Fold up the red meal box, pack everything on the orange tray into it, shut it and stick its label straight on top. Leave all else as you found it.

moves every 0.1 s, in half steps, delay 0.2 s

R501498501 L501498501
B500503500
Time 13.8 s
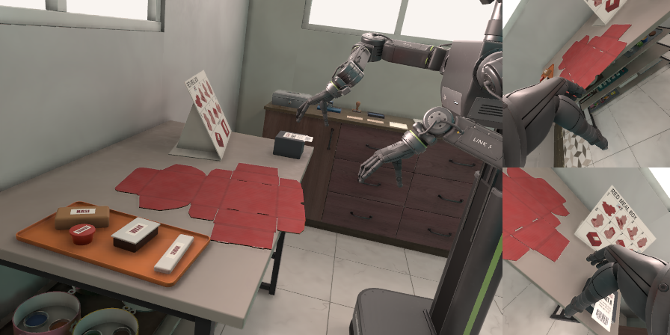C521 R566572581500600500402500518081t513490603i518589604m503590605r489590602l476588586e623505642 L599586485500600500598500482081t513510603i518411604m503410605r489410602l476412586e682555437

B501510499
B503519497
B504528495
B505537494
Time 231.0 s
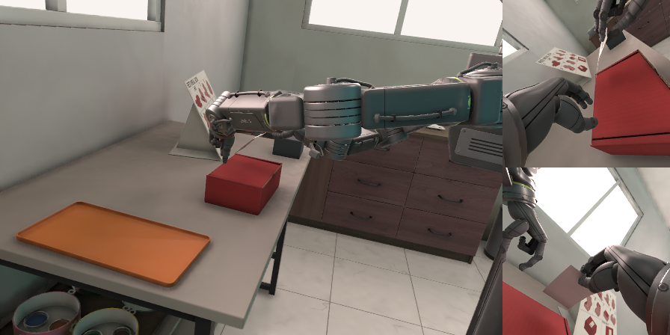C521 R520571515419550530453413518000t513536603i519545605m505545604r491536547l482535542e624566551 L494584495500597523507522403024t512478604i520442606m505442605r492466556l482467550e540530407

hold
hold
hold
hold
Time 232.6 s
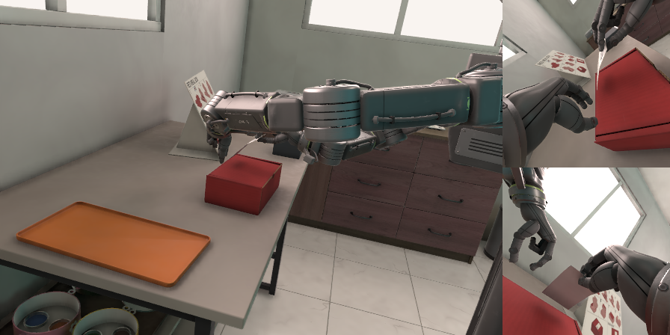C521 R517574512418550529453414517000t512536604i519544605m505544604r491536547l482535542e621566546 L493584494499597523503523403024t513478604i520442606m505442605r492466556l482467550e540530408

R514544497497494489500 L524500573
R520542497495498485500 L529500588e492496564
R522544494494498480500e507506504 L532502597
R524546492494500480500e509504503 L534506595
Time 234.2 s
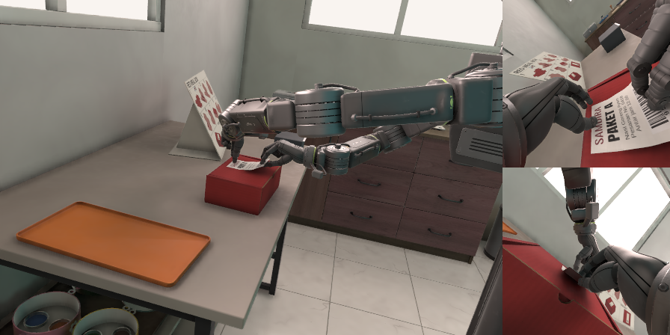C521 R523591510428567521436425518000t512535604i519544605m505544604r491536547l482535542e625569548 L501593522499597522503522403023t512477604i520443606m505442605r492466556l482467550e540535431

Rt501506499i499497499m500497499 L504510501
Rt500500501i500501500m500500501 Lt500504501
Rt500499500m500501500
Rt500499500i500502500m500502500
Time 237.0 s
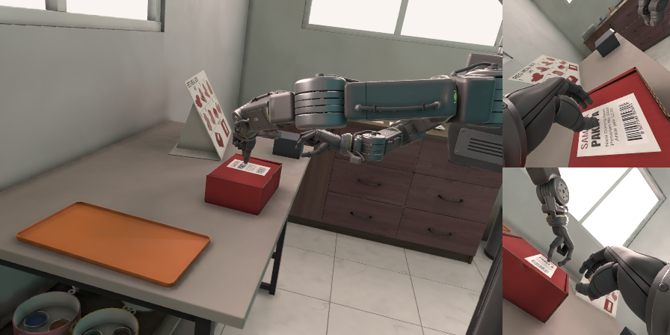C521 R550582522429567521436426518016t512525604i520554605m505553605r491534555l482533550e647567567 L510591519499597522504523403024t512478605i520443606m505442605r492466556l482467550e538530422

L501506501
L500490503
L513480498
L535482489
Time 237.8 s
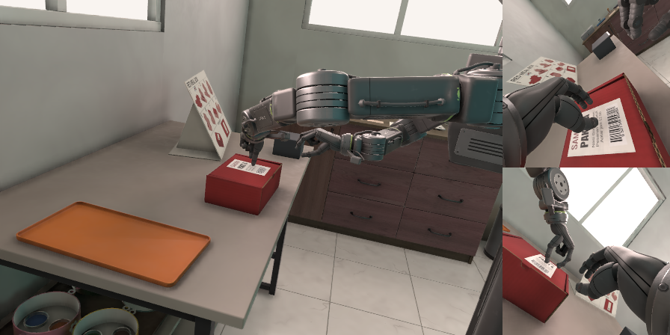C521 R550582522429567521436426518016t512525604i520554605m505553605r491534555l482533550e647567567 L516592518499597523504523403024t512479605i520443606m505442605r492466556l482467550e538527419

L501506501
L500490503e499488504
L511482500e497476500
L535482492
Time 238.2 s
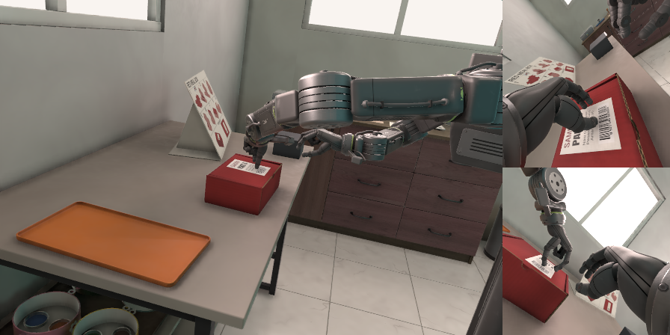C521 R551582522428567521436425518016t512525604i520554605m505553605r491534555l482533550e646567567 L518593516499597522504523403023t512478604i520443606m505442605r492466556l482467550e538528419

L545496485
L534518488
L515526495
hold
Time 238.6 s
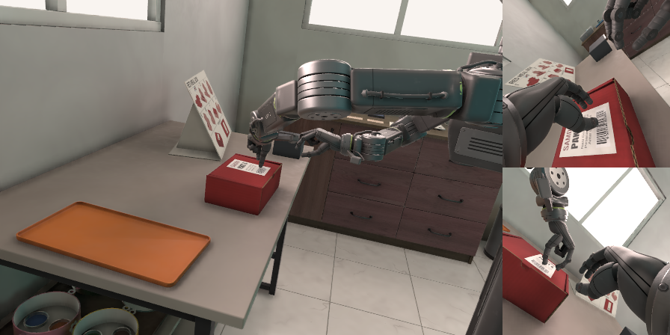C521 R550582522429567521436426518016t512525604i520554605m505553605r491534555l482533550e647566567 L521592516499597523504523403025t512479605i520443606m505442605r492466556l482467550e538523418

hold
hold
L503510503
hold
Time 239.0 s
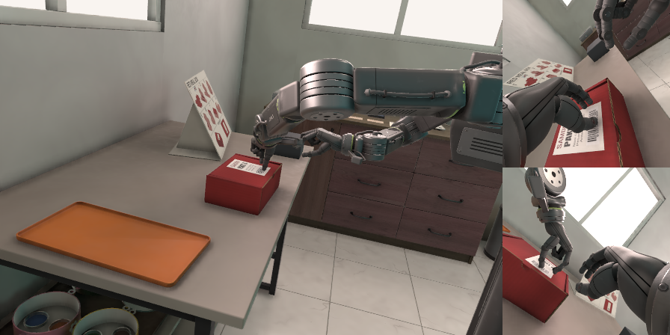C521 R551582522428567521436425518016t512525604i520554605m505553605r491534555l482533550e647566567 L523594515499597523504523403023t512478604i520443606m505442605r492466556l482467550e538523418

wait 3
Lt501502501
R500500500
hold
hold
Rt500493500i500506500m500507500 L501494499t501508500i500495500m500495500
R500500503t500488500i500512500m500513500 L501478493500498500500t502515500i500489500m500490500
R501500501t500484500i500516500m500516500 L494460475501496499500t502520500i500488500m500488500
L489450451501494501500t500511500
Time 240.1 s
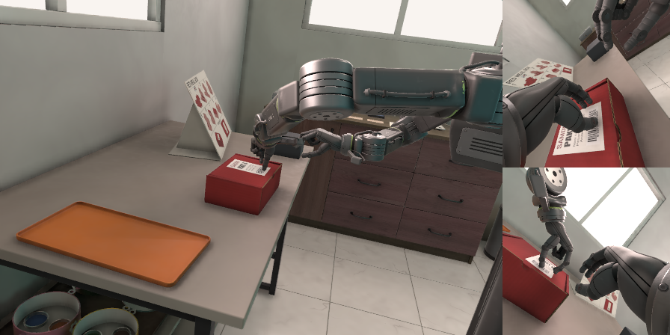C521 R550582522429567521436426518023t512522604i520557605m505557605r491534555l482533550e646566567 L523593515499598522504522403029t513481605i520440606m505439606r492466556l482467550e538523418

L481452421501492501500t499502500
L473460400500490500500t499497500e519484408
L467468386500488500500e527494396
L464470381500486500500e534498394
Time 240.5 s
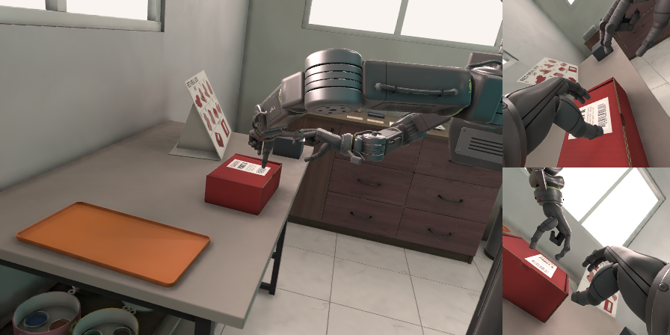C521 R550582522428567521436426518049t512509604i520570605m505570605r491534555l482533550e647566567 L520586506498597523507523403052t513494605i520430606m505429606r492466556l482467550e539519410

L464472381500486500500e540504397
L466474382499486499500e544506407
L470476395499488499500e543506423
L475480413499492499500e535504440
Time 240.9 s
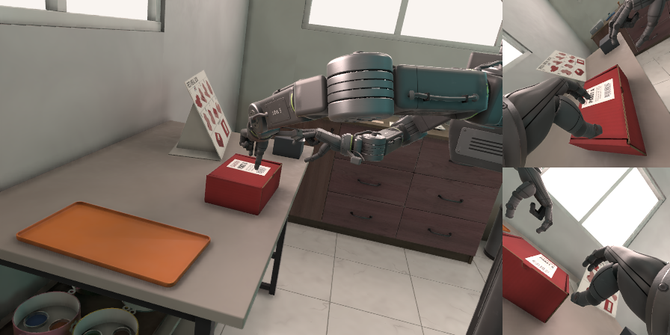C521 R550582522429567521436426518050t512508604i520571605m505571605r491534555l482533550e647566567 L513581485496597523515523404050t513492605i520430606m505429605r492466556l482467550e545518391

L484486444500494500500e523500464
hold
hold
hold
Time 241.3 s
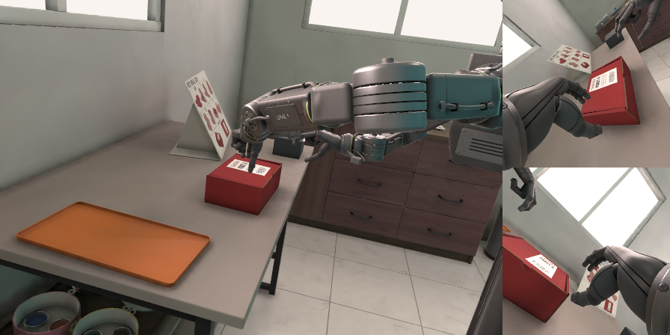C521 R550582522429567521436426518050t512508604i520571605m505571605r491534555l482533550e647567567 L509578471495597523521523405050t513492605i520430606m505429605r492466556l482467550e551519379

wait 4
R503498500
R504498498
hold
hold
hold
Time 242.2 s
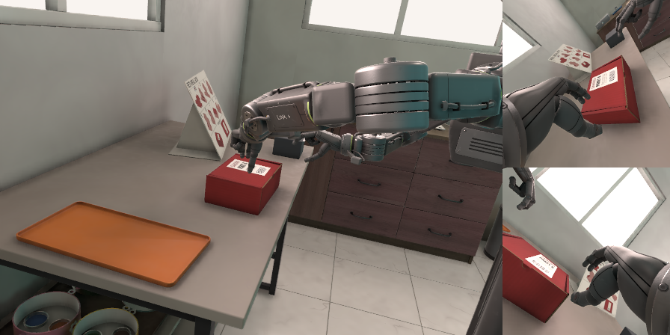C521 R550582522429567521436426518050t512508604i520571605m505571605r491534555l482533550e647567567 L509578471495597522521523405050t513492605i520430606m505429605r492466556l482467550e552518379

hold
hold
hold
hold
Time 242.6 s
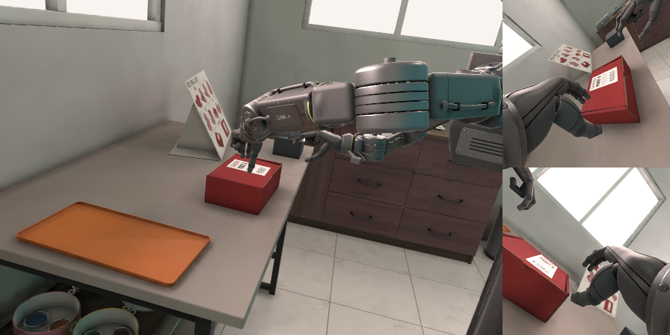C521 R550582522429567521436426518050t512508604i520571605m505571605r491534555l482533550e647567567 L509578471495597522521523405050t513492605i520430606m505429605r492466556l482467550e552518379

hold
hold
hold
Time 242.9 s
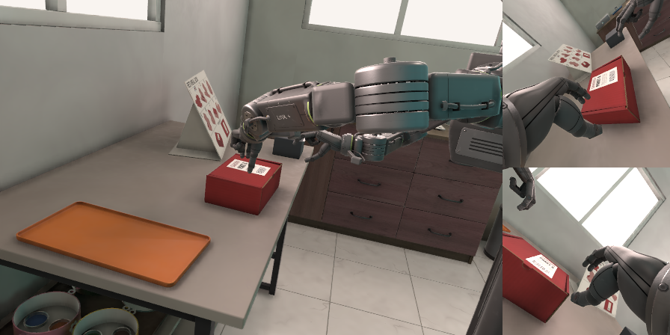C521 R550582522429567521436426518050t512508604i520571605m505571605r491534555l482533550e647567567 L509578471495597522521523405050t513492605i520430606m505429605r492466556l482467550e552518379

hold
hold
hold
hold
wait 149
done
